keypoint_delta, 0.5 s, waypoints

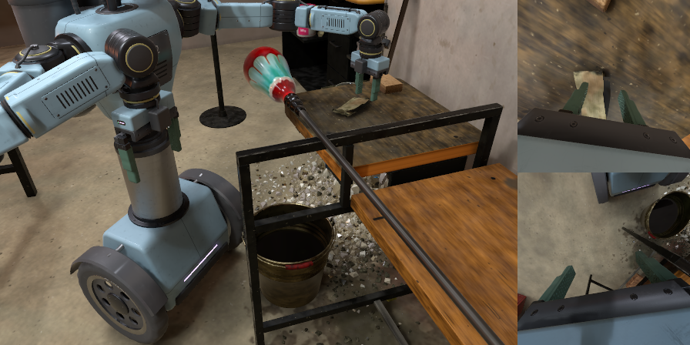R -223 431 696, 0 100 0, 50 0 87, 110. L 300 564 1239, -1 100 1, 54 1 -84, 55. Camera 1230, -3 56 83, 100 6 0

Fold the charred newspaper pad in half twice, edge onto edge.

R500500500 L474498486506499508500500492
